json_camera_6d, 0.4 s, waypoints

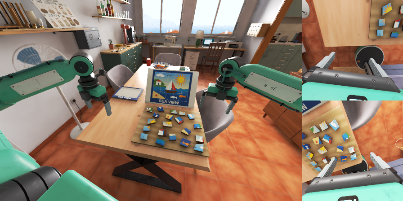R 317 38 546, 0 82 58, 91 24 -34, 110. L -243 40 504, 0 82 58, 91 24 -34, 110. Base. Camera 579, 0 -82 -58
{"right": {"position": [0.317, 0.038, 0.546], "rotation": [0.415, -0.526, 0.743, 0.910, 0.239, -0.339], "gripper": 0.110}, "left": {"position": [-0.243, 0.040, 0.504], "rotation": [0.415, -0.527, 0.742, 0.910, 0.239, -0.339], "gripper": 0.110}, "base": [0.000, 0.000, 0.000]}

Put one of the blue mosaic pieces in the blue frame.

{"right": {"position": [0.315, 0.037, 0.546], "rotation": [0.415, -0.527, 0.742, 0.910, 0.237, -0.340], "gripper": 0.110}, "left": {"position": [-0.245, 0.040, 0.505], "rotation": [0.414, -0.528, 0.742, 0.910, 0.238, -0.339], "gripper": 0.110}, "base": [0.000, 0.068, -0.115]}
